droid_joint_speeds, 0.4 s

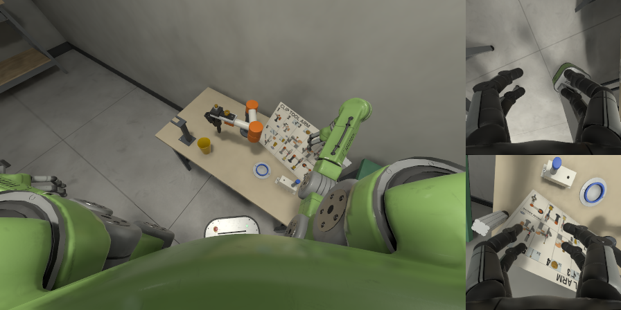R joints 36 -10 67 52 53 -139 -54, 432 -454 1005, 0 0 -100, 32 95 0, 64, tips 19 -40 147, 18 40 147, -18 40 147, -18 -40 147. L joints 66 -1 81 38 105 165 155, 266 615 1119, 0 0 -100, 44 -90 0, 65, tips 18 40 146, 18 -40 146, -18 -40 146, -18 40 146. Torso joints 832. Base. Camera 95 -4 1659, 45 -4 -89, -9 -100 0

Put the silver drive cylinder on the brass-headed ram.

[0.44, 0.92, -0.45, -0.58, -0.14, 0.20, -0.02, 0.49, 0.000, 0.000, 0.000, 0.000, 0.000, 0.000, 0.000, 0.000, 0.000, 0.000, 0.000, 0.000, 0.00, 0.00, 0.00, 0.00, 0.00, 0.00, 0.00, 0.48, 0.000, 0.000, 0.000, 0.000, 0.000, 0.000, 0.000, 0.000, 0.000, 0.000, 0.000, 0.000, 0.000, 0.000, 0.000, 0.000]
